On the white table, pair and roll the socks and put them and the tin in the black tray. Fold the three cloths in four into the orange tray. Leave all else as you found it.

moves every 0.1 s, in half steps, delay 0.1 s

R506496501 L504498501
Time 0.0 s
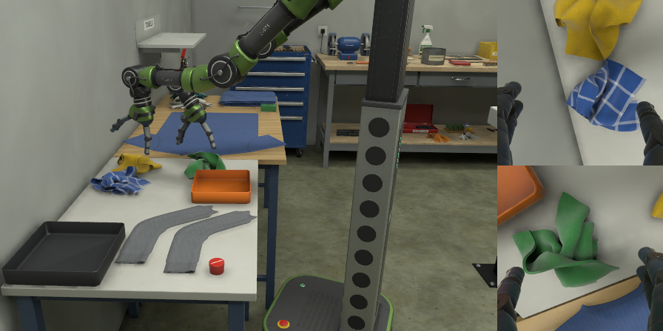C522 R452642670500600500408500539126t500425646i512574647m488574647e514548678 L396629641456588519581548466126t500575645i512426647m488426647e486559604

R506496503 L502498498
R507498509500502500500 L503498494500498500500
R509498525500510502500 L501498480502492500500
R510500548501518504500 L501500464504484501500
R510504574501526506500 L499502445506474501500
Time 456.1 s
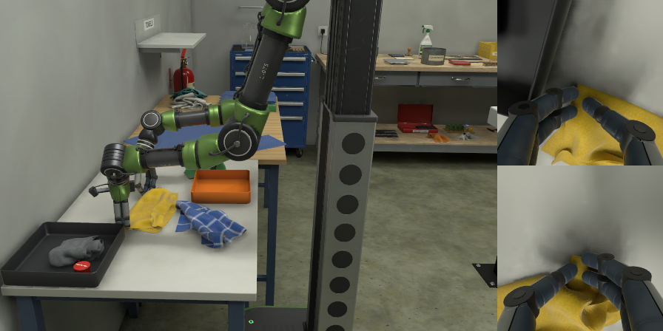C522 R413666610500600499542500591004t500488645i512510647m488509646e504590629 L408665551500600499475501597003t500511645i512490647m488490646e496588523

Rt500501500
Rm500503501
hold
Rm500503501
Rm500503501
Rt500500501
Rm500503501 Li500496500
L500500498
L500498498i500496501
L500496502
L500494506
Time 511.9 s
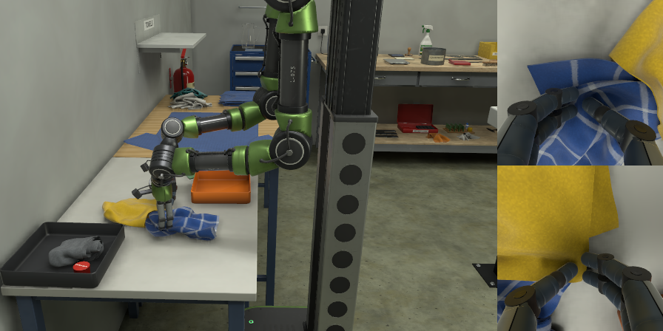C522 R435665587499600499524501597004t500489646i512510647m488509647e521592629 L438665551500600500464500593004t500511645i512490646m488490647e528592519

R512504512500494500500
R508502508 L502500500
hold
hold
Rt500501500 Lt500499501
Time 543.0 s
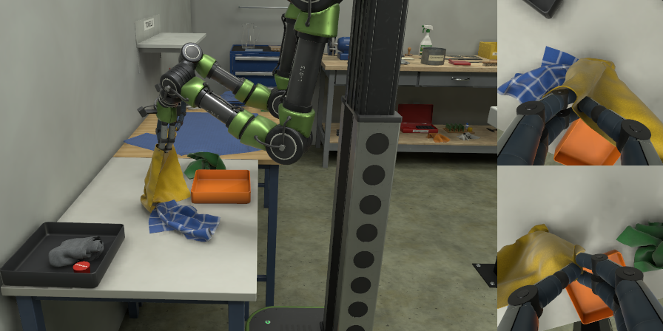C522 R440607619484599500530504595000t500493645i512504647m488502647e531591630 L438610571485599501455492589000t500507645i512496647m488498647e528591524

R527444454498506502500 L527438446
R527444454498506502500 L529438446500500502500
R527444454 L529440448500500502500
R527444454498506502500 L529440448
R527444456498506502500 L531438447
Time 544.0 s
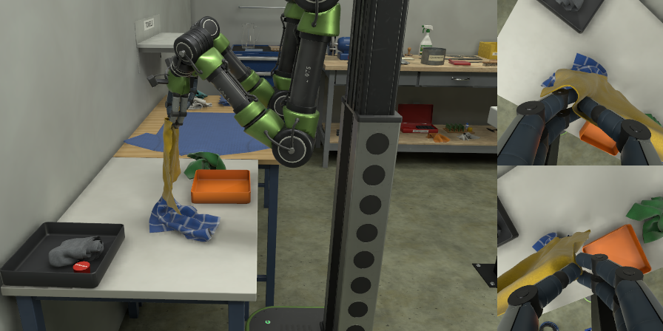C522 R451585600482598500539507592000t500493645i512504647m488502647e529591628 L450586550482598501454491588000t500507645i512496647m488498647e530591522

R518470482 L520468474
R512482490500504500500 L512480484
L506490492
L504494496
hold
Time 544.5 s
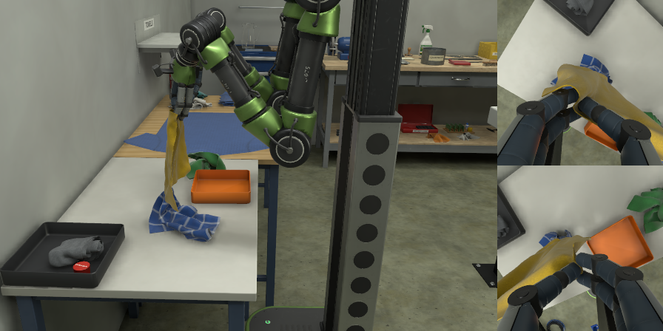C522 R454579595482598500543508590000t500493645i512504647m488502646e526591626 L454579545482598500452491588000t500507645i512496647m488498647e528591521

hold
hold
hold
hold
hold
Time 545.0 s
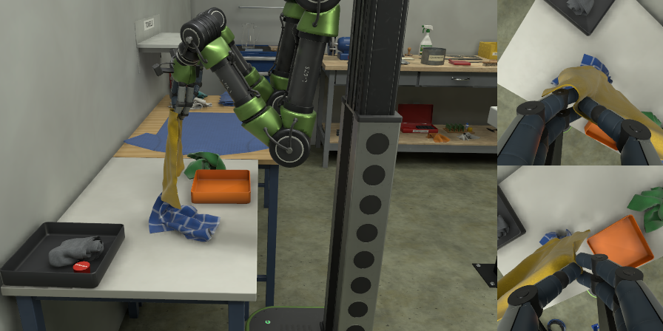C522 R454579595482598500543508590000t500493645i512504647m488502646e526591626 L454579545482598500452491588000t500507645i512496647m488498647e527591521

hold
hold
hold
hold
hold
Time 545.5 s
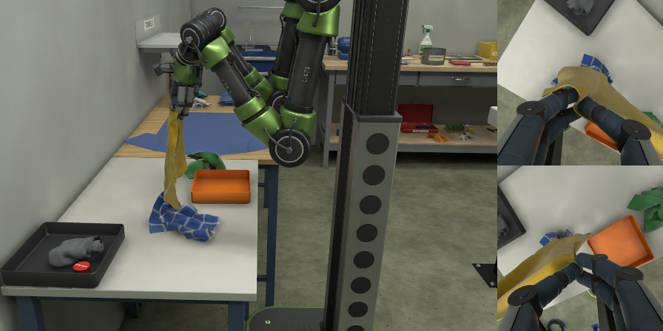C522 R454579595482598500543508590000t500493645i512504647m488502646e526591626 L454579545482598500452491588000t500507645i512496647m488498647e527591521

hold
hold
hold
hold
hold
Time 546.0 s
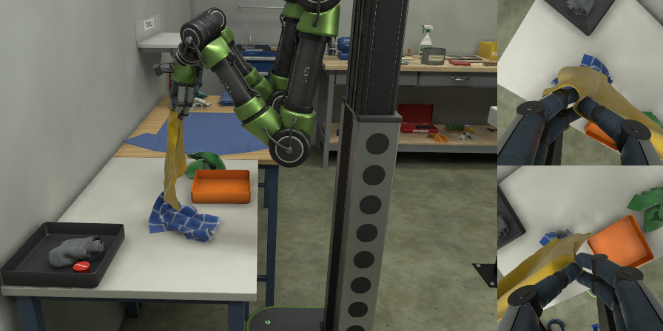C522 R454579595482598500543508590000t500493645i512504647m488502646e526591626 L454579545482598500452491588000t500507645i512496647m488498647e527591521

hold
hold
hold
hold
hold
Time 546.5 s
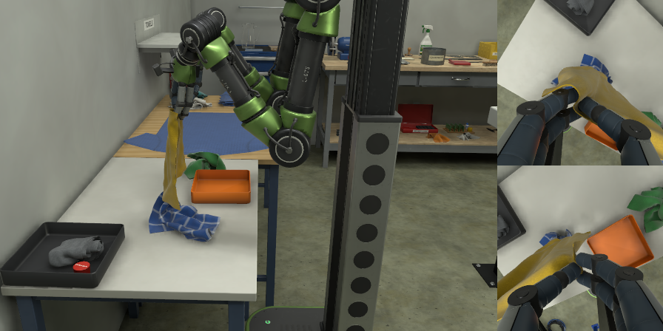C522 R454579595482598500543508590000t500493645i512504647m488502646e526591626 L454579545482598500452491588000t500507645i512496647m488498647e527591521

hold
hold
hold
hold
hold
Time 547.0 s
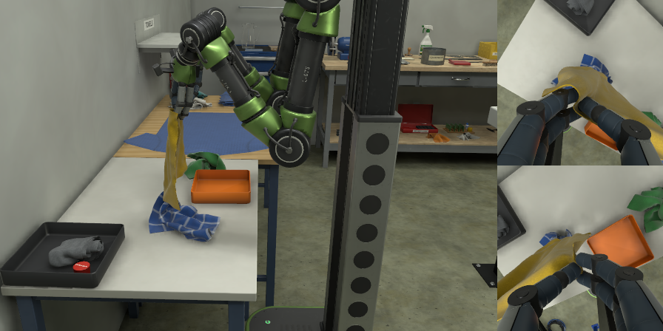C522 R454579595482598500543508590000t500493645i512504647m488502646e526591626 L454579545482598500452491588000t500507645i512496647m488498647e527591521

hold
R500502506 L498502500
R496504508 L494504502
R486508512 L486508508
R476514518502500502500 L476512514500498502500
R466520525 L466518521
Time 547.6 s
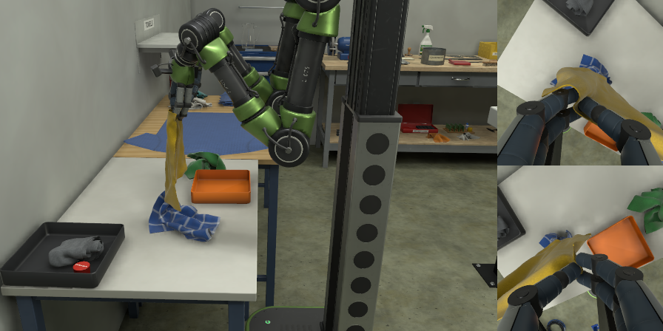C522 R453579596482598500543508590000t500493645i512504647m488502646e526591626 L452580545482598500452491587000t500507645i512496647m488498647e527591521

R458524529502500504500 L458524525500500504500
R455528531502500504500 L456528527500500504500
R455532531502500504500 L456530527500500506500
R457536531502500504500 L456532525
R460538531502500504500 L458536525500500506500
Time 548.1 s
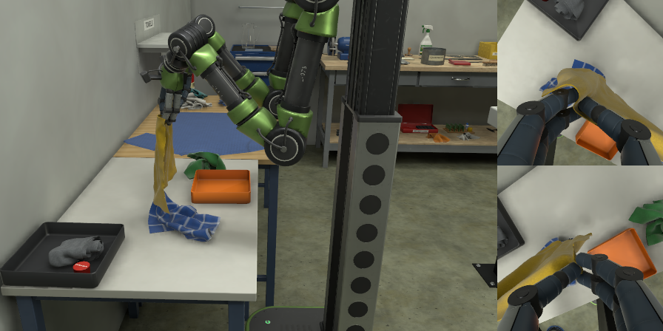C522 R444585601480598500543508590000t500493645i512504647m488502647e525590627 L443585551480598500452490587000t500507645i512496647m488498647e525591522

R462542529502500506500 L462542523
R464544529 L464544523500500504500
R464546527 L464546523500500504500
R464546527500500504500 L462544521500500506500
R460544523500500506500 L460544519
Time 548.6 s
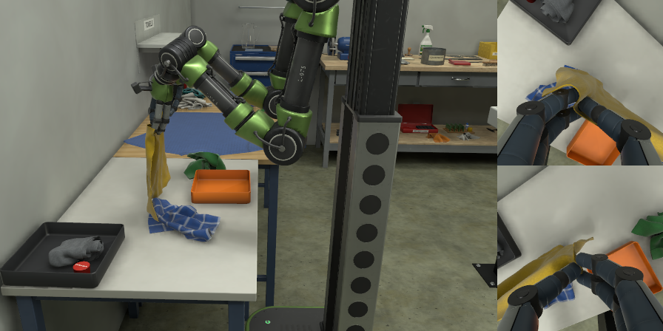C522 R436594606478598501542509590000t500493645i512504647m488502647e526591629 L435594556478598500452489587000t500507645i512496647m488498647e525591523

R458544521 L458544515500500506500
R456542517502500506500 L456542511
R454540513 L454540507500500506500
R454540511502500506500 L454538505
R452540511 L454538505500500506500
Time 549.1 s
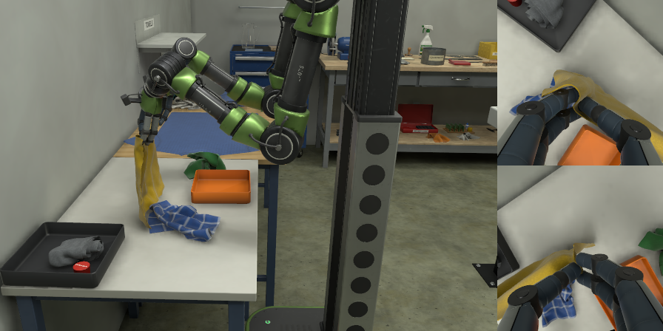C522 R426603609475597500542510590000t500493645i512504647m488502647e525590629 L426602559475597500453487587000t500507645i512496647m488498647e523590524

R452540509500502506500 L452540503500500506500
R452540509500502506500 L452542503500500506500
R454540507502500508500 L454542501500500506500
R454540507502500508500 L454540499500500508500
R454540505 L454540499
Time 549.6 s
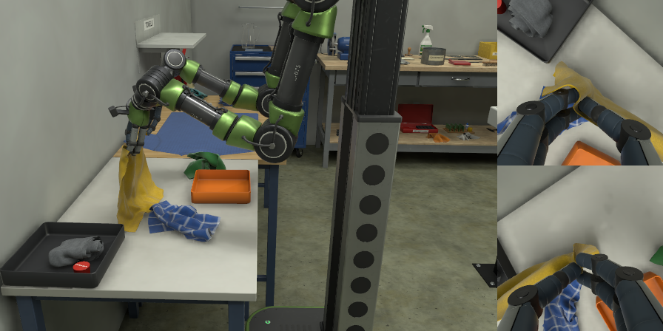C522 R416611610472596501541512590000t500493645i512504647m488502647e521590629 L415611559472596501453486587000t500507645i512496647m488498647e519589525

R456542505500500506500 L454542499500500508500
R456542505500500506500 L454542499
R454542505500500508500 L454542499500500508500
R454542507502502508500 L456542499
R456542507500502508500 L456542499498500508500
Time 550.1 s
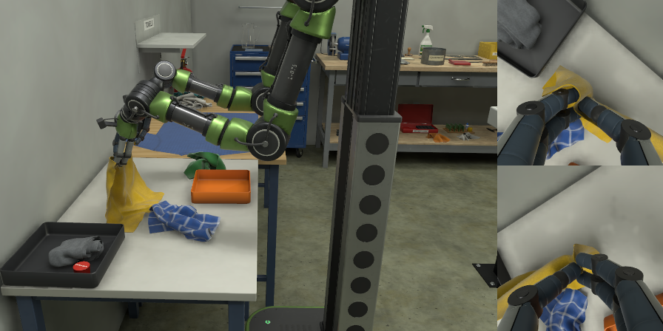C522 R406620610468595500541514590000t500493645i512504647m488502647e516589629 L405620560468595501454483587000t500507645i512496647m488498647e514588525

R456542505500502508500 L456542499500500508500
R456542505500504508500 L456544499500500508500
R456544507500504508500 L456544499500500508500
R456544507500504508500 L456544499500500508500
R456544507500504508500 L458544499498500508500
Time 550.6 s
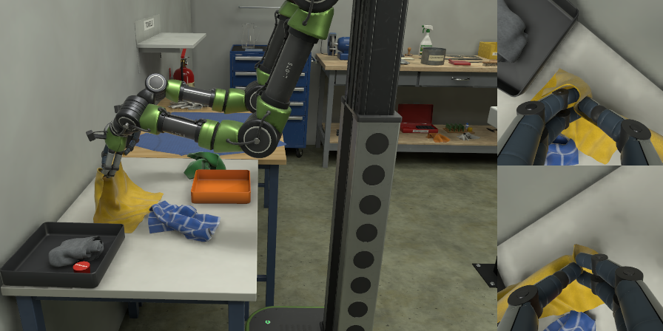C522 R395630610463593501542516589000t500493645i512504647m488502647e510587629 L395630560463593501455481587000t500507645i512496647m488498647e508586526

R458544505500504508500 L456544499498498508500
R456544507500504508500 L458544499500498508500
R458542507500504508500 L458542499500500508500
R462538507 L462538499500500508500
R468532507500502506500 L468532499
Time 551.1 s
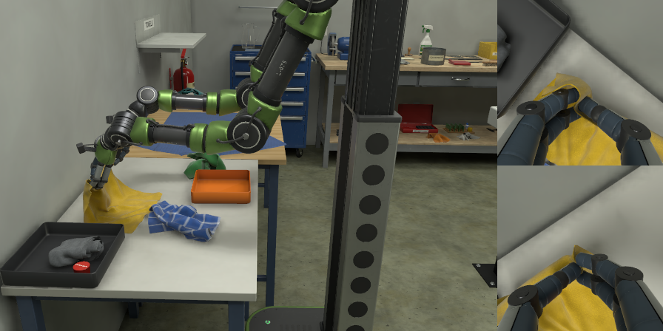C522 R386639610459591501543519588000t500493645i512504647m488502647e503584629 L385639560458591501456479587000t500507645i512496647m488498647e501583527

R478522504 L478524498
R488514506500502504500 L488514498500500504500
L496506498
R500502506
hold
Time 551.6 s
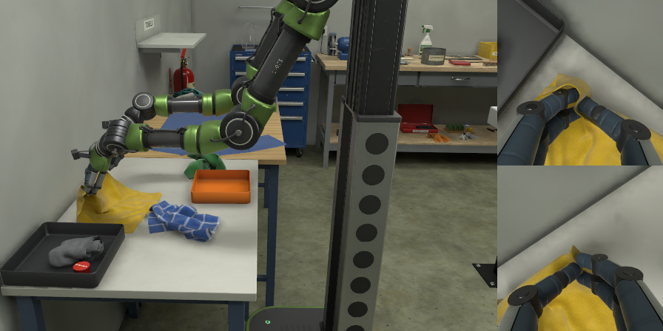C522 R383642610457590501543520588000t500493645i512504647m488502647e501583629 L382642560456590501456478587000t500507645i512496647m488498647e498582528

hold
R502500504
R506498504502500498500 L506496496500500498500
R516494502502498494500 L514490496504500494500
R526490498502498490500 L522486492506500490500
R536486495502496488500 L530484490510500488500
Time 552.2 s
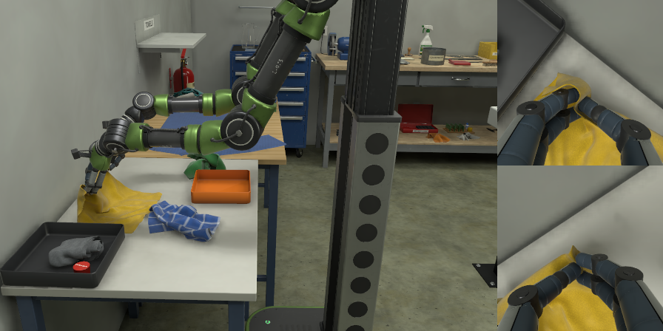C522 R384641610458591501543519588000t500493645i512504647m488502647e501583629 L383641560458591502456477587000t500507645i512496647m488498647e498582527

R544484493502496484500 L538484489512500486500
R550488493502494482500 L544490487512498486500
R552494491504494480500 L546496489510498486500
R554500491504494480500 L548504489510498486500
R554504493504494480500 L546506489510498486500
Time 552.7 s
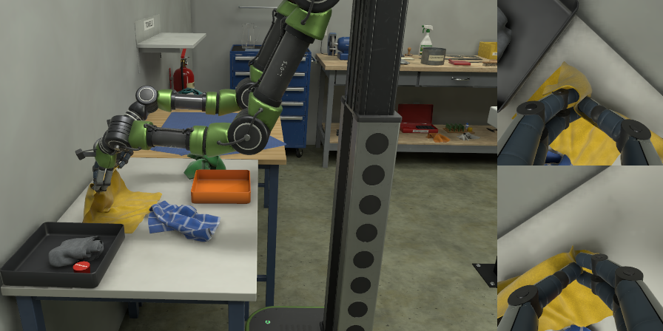C522 R393639608469595500542513590000t500493645i512504647m488502646e504584628 L391639558467594509453475585000t500507645i512496647m488498647e503584525

R554508493502494480500 L546512487510498488500
R552514493502494482500 L546518489508498488500
R550518495502494484500 L544520491508498488500
R550524495502496484500 L544524491508498488500
R550526495500496484500 L542524491508498490500
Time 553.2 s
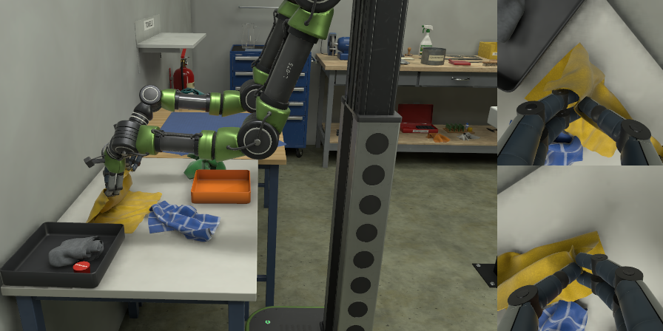C522 R405642606483599501539506592000t500493645i512504647m488502646e508586628 L401642556476596516449474582000t500507645i512496647m488498647e509587523

R548528495500496486500 L542526493508498492500
R546530495500496486500 L542528493506498494500
R544532497500498488500 L540530495506498494500
R544534497500498488500 L538532495506498496500
R542538497500498488500 L536532495506498498500
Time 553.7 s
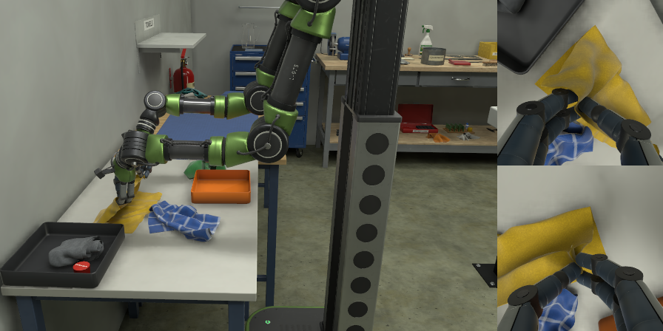C522 R414648605492600500537503593000t500493645i512504647m488502646e511587628 L409648555481596520447473580000t500507645i512496647m488498647e514588522

R538540497502498490500 L536534495506498500500
R534540499502498490500 L532534495506498500500
R526542502 L524538496
R516544502500498494500 L514538496
R506544502 L506536498
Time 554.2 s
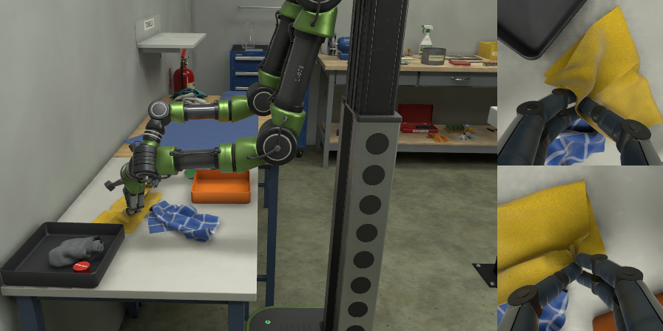C522 R421656604499600501536500593000t500493645i512504647m488502646e513588628 L415656554481595524445470578000t500507645i512496647m488498647e519590521

R498538504 L500532500
R496526504 L496522500
R496516504 L496512500500500500500
L498504500
R502502502
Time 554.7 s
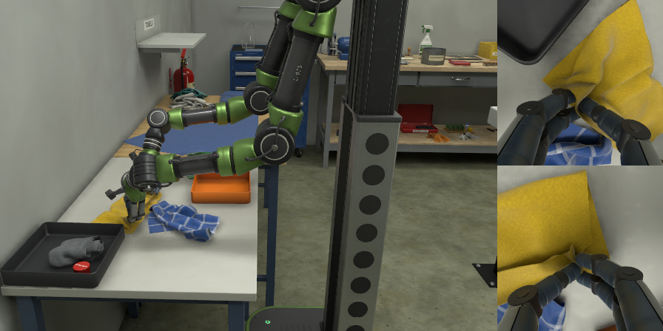C522 R421663604500600500535500594000t500493645i512504647m488502646e511587628 L415661554481595524445470578000t500507645i512496647m488498647e518589521

hold
hold
hold
R504500502 L502500500
R508500502 L502502500
R512502502 L504504500
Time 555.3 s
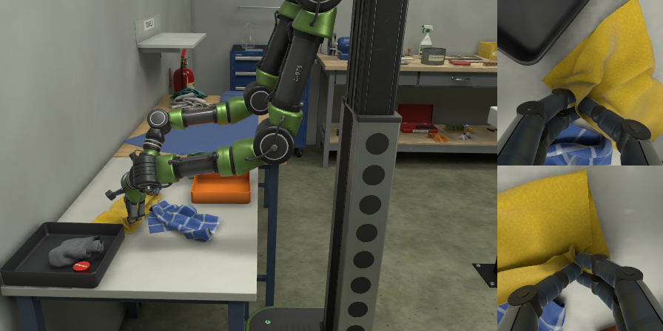C522 R421663604500600500535500594000t500493645i512504647m488502646e511587628 L415662554481595524445470578000t500507645i512496647m488498647e518589521

R514504502 L504504498
R514506504 L504506498502500500500
R512508504500502500500 L502508498
R510510504 L502506500
R506508502 L502504500
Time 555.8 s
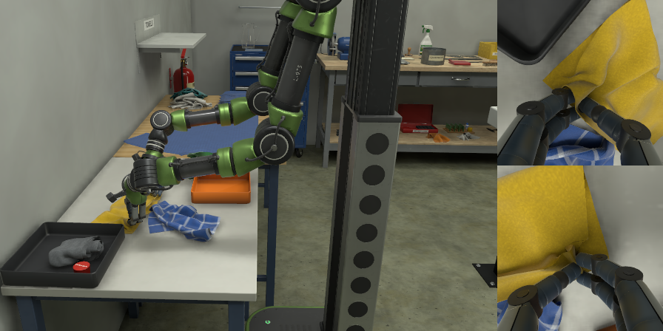C522 R423664604500600500536500593000t500493645i512504647m488502646e513588628 L415663554482595525445469578000t500507645i512496647m488498647e517589521

R504506502
hold
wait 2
R502500506t500517491i500486493m500487493 L502498496500502502500t500482490i500514492m500514492
R504500508500498500500t500504497i500500497m500501498 L504496494t500497496i500499497m500498497
R504500510t500488500i500515499m500517500 L504496492t500515500i500482500m500479501
